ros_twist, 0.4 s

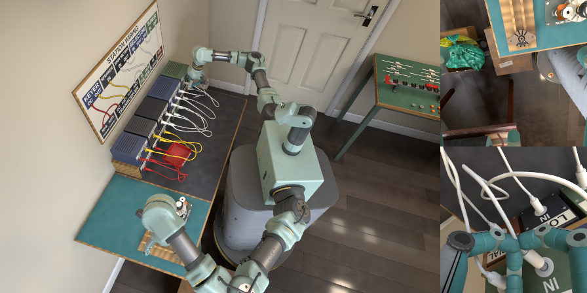R 399 -645 110, 21 -7 -98, 97 11 20, 0, tips 0 0 131, 9 8 131, -8 6 130. L 458 280 310, 0 0 -100, 0 -100 0, 142, tips 0 82 147, 71 -41 147, -71 -41 147. Base. Camera 353 513 1190, -7 -56 -83, -100 5 5

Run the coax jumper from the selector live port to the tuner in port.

right_twist: {linear: {x: 0.007, y: 0.005, z: 0.010}, angular: {x: 0.00, y: 0.00, z: 0.00}}
right_gripper: {position: 0.000}
right_thumb: {thumb_x: 0.000, thumb_y: 0.000, thumb_z: 0.000}
right_index: {index_x: 0.000, index_y: 0.000, index_z: 0.000}
right_middle: {middle_x: 0.000, middle_y: 0.000, middle_z: 0.000}
left_twist: {linear: {x: 0.000, y: 0.000, z: 0.000}, angular: {x: 0.00, y: 0.00, z: 0.00}}
left_gripper: {position: 0.142}
left_thumb: {thumb_x: 0.000, thumb_y: 0.000, thumb_z: 0.000}
left_index: {index_x: 0.000, index_y: 0.000, index_z: 0.000}
left_middle: {middle_x: 0.000, middle_y: 0.000, middle_z: 0.000}
cmd_vel: {linear: {x: 0.000, y: 0.000}, angular: {z: 0.000}}
